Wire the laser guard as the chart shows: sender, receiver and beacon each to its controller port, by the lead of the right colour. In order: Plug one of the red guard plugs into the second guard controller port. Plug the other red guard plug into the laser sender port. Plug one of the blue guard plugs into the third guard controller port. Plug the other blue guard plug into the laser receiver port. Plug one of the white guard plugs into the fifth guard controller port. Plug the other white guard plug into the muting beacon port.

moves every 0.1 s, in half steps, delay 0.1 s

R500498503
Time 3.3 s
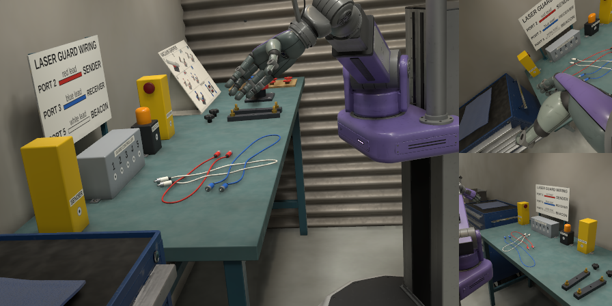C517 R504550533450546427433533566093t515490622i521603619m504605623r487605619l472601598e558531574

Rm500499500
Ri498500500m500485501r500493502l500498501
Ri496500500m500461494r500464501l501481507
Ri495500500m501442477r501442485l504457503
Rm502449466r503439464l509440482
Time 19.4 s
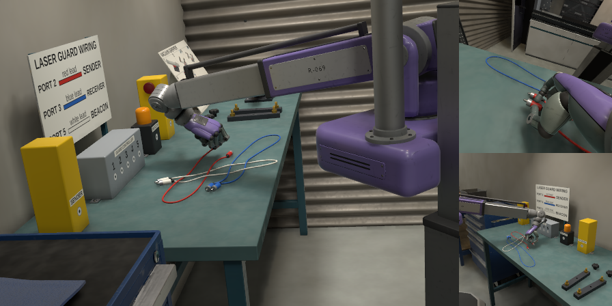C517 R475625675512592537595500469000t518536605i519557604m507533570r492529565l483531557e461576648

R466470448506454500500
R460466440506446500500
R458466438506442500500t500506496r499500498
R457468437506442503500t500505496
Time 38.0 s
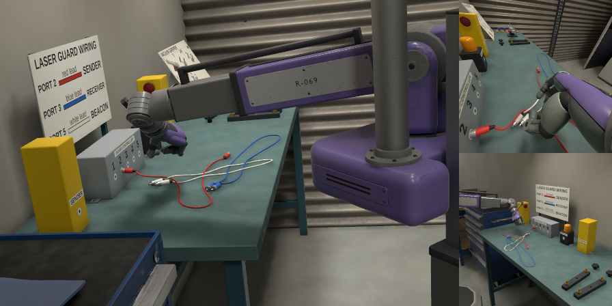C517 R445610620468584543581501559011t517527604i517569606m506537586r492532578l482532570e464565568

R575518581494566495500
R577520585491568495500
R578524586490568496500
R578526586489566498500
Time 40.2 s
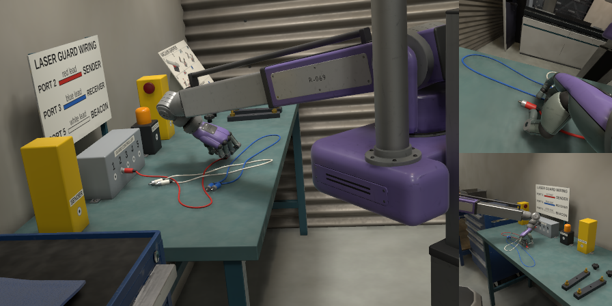C517 R483631668515592536592500461011t517527604i517569606m506537586r492532578l482532570e466581639

R506514505
hold
Rt500502500i500498500
Rt500505500i501496500
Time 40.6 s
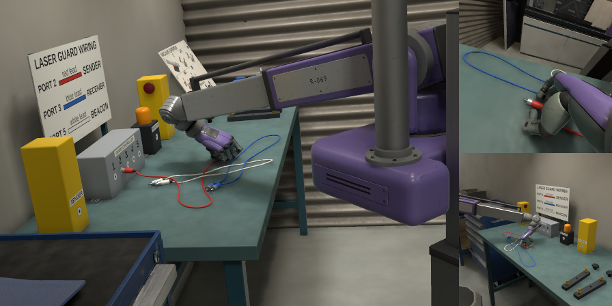C517 R484634669515592536592500461010t517527604i517568605m506537586r492532578l482532570e466584641

hold
Ri501496500
Rt500502500i500496500
Ri500496500
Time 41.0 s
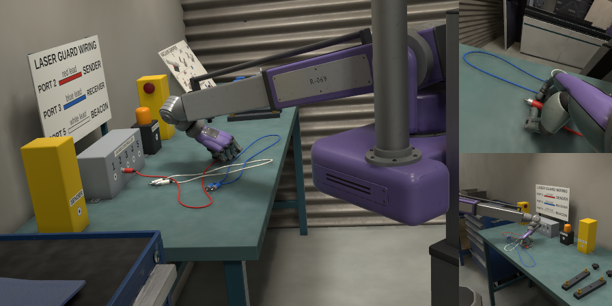C517 R484634669515592536592500461004t518531604i519564605m506537586r492532578l482532570e466584641

Rt499502500i500495499
Rt499503500i500495499
Rt499504500i500498499
Rt500502499i501497499r500499499l501500500
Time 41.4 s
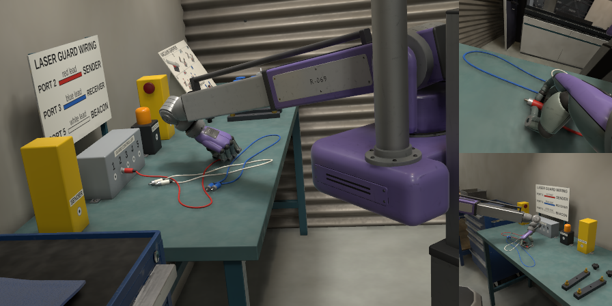C517 R484634669515592536592500461000t518533604i519559604m506537586r492532578l482532570e466584641

Rt500506497i501494496m500498496r500499496l501500497
Rt501509495i502490494l501499496
R503498500m500498496r500499496l502499496
R503490500t500510495i502489494m500498496r500499496l502499496
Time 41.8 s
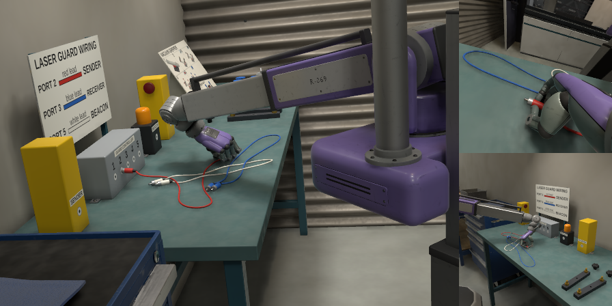C517 R484634669515592536592500461000t518535603i519558604m506535584r492531576l482532567e466584641

R503480500t500508496i502491495m500498496r500499496l501500496
R503468500t500505498i501494497m500499496r500499496l501499496
R503460500t500503498i501495498m500499496r500499496l501499496
R503462500m500499496r500499496
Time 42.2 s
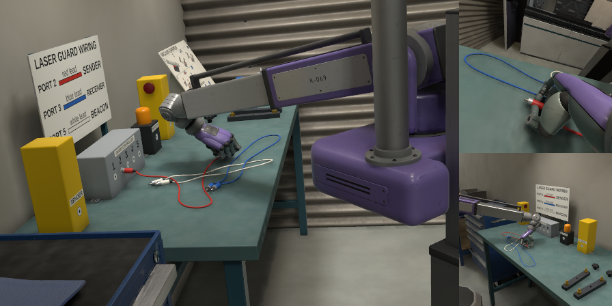C517 R484631669515592536592500461000t518535604i519558604m507533579r492530572l484531562e466581641

R501470499i501494497m500499496r500499496l500500498
R501482499m500499496r500499496
hold
R503496500m500500497r500500496l500501499
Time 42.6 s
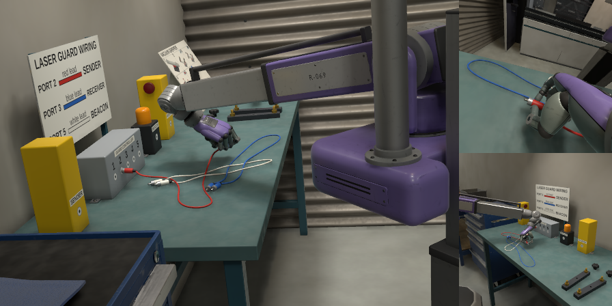C517 R484626669515592536592500461000t518535604i519559605m507532574r492528568l484530559e466576641

hold
hold
hold
hold
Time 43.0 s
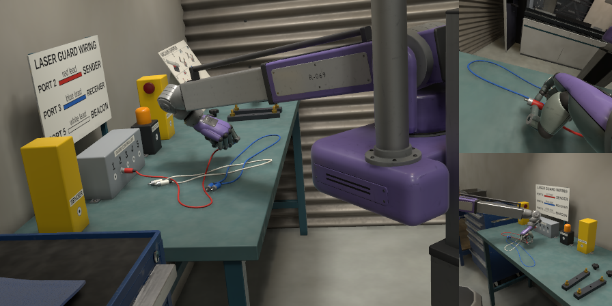C517 R484625669515592536592500461000t518535604i519559605m507532571r492528565l483531557e466576641

hold
hold
hold
hold
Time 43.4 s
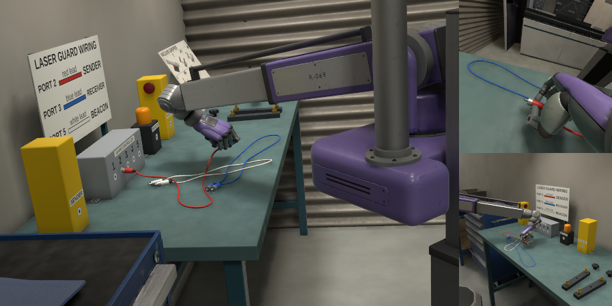C517 R484625669515592536592500461000t518535604i519559605m507532571r492528565l483531557e466576641

hold
hold
hold
hold
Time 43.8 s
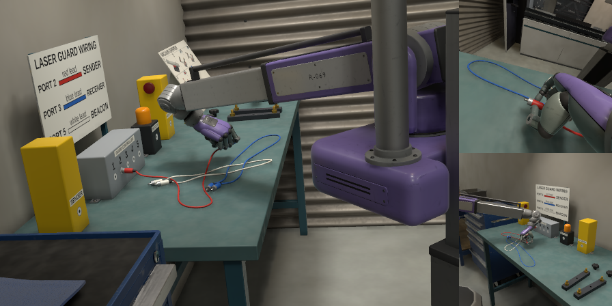C517 R484625669515592536592500461000t518535604i519559605m507532571r492528565l483531557e466576641

hold
R495494482500494500500
R484488464500486500500
R473482441503476500500
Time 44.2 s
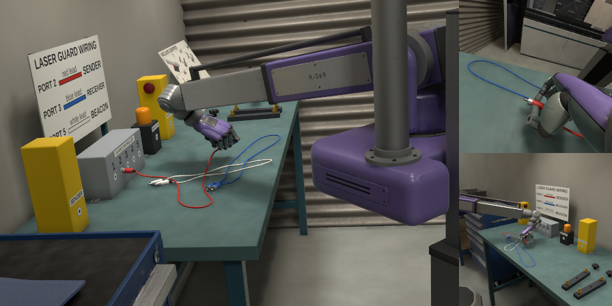C517 R483625669515592536593500462000t518535604i519559605m507532571r492528565l483531557e466576640

R465480425503468500500
R460476413504462498500
R455476409506460500500t500505496i501493496m500500499r500501498
R454476408504458501500t501506496i502492495
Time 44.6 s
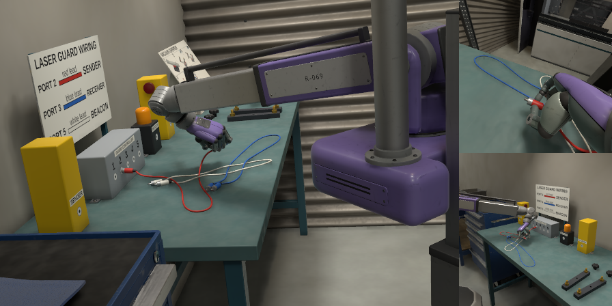C517 R476622655508591540598500481000t518535604i519559605m507532571r492528565l483531557e463573621

R454476405504458501500t501507496i502491495l501500500
R455476406503460500500t501508495i502490494
R455478406504460501500t501509494
R455480409503458503500i502489494
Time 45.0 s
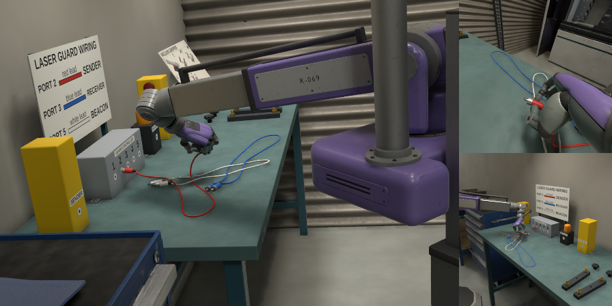C517 R466617637496590544600500509000t518535604i519558604m507532570r493529564l483531557e462570596

R455484406501458501500t500510494
R454486405501458501500
R452490403501458501500
R452492406500458500500
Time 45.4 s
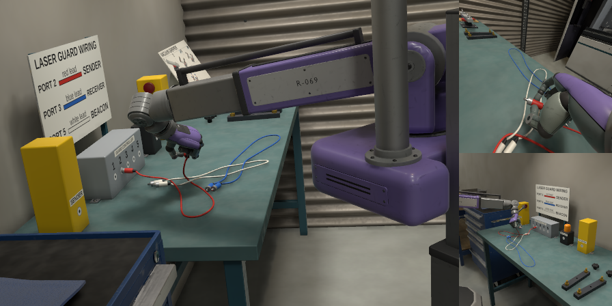C517 R456614619483589542593500537000t518536604i521558604m507532570r493529564l483531557e463567574

R452494406500458500500
R451498405497460500500
R451502405497460500500
R450506404497458500500
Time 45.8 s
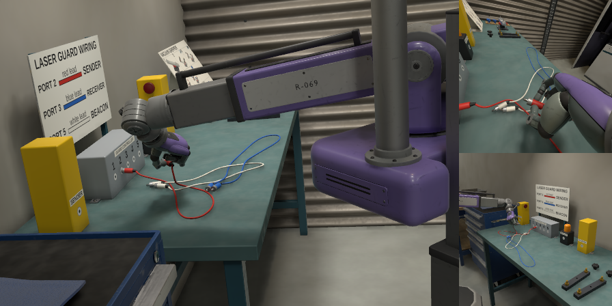C517 R446613600472589536579500561000t518536605i521558604m507532570r493529564l483531557e464566555

R450508404497458500500
R450510404497458497500
R447510407497458497500
R441512407497458497500
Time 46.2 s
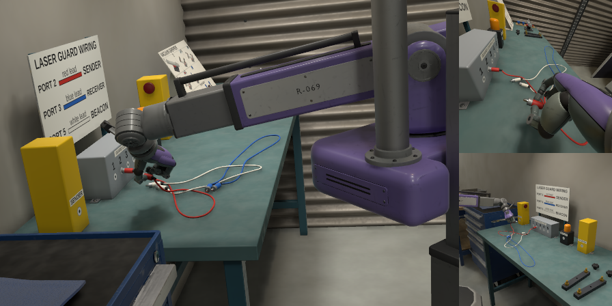C517 R435615581465590526559500581000t517536605i521558604m507532570r493529564l483531557e464567539

R440514411497460497500t503510493
R435518417497460497500
R431518427497460497500
R432518453497468500500
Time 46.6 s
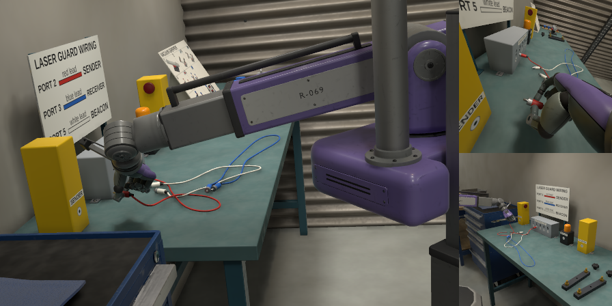C517 R423618563461591515535499594000t518536604i521558604m507532570r493529564l483531557e461569526

R441516476499478501500
R457512494499486501500
R475506501
Rt502508494i500491495m500500499
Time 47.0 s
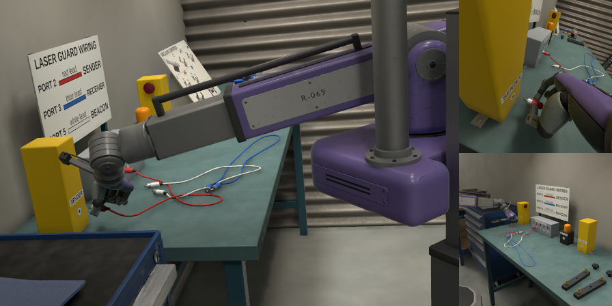C517 R411622555460591508518500598000t519536604i521558604m507532570r493529564l483531557e454572523

Rt501505496i499494497r499500498
R501498501t501504497i499495497
hold
Rl500500501
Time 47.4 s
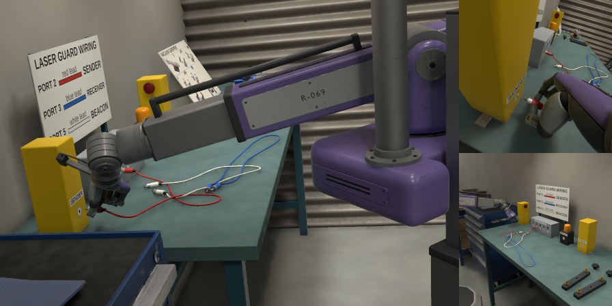C517 R410622556460591507517500598000t519536604i519559605m507532570r492529564l483531556e453573523

Rr500500499
hold
hold
hold
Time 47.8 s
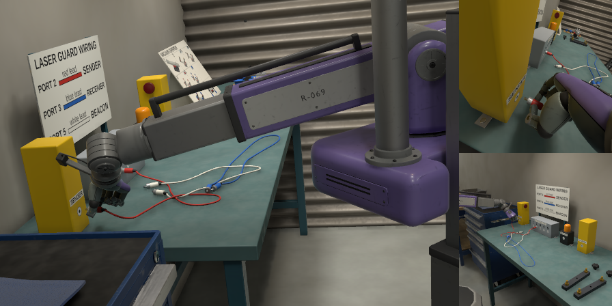C517 R410622556460591507517500598000t520536604i519559605m507532570r492529564l483531557e453573523

hold
hold
hold
hold
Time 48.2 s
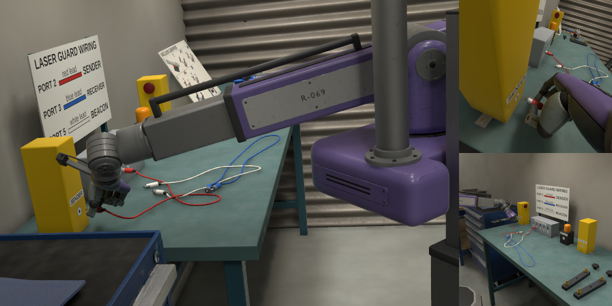C517 R410622556460591507517500598000t520536604i519559605m507532570r492529564l483531557e453573523

hold
hold
hold
hold
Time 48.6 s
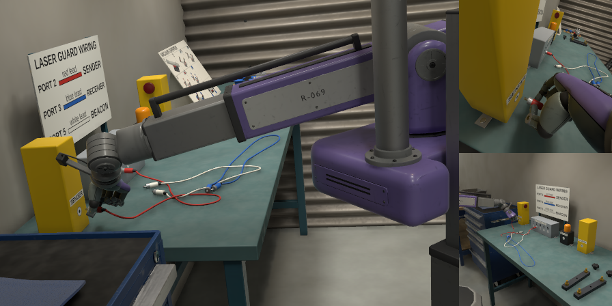C517 R410622556460591507518500598000t520536604i519559605m507532570r492529564l483531557e453573523

hold
hold
Rt499504498m500500501
hold
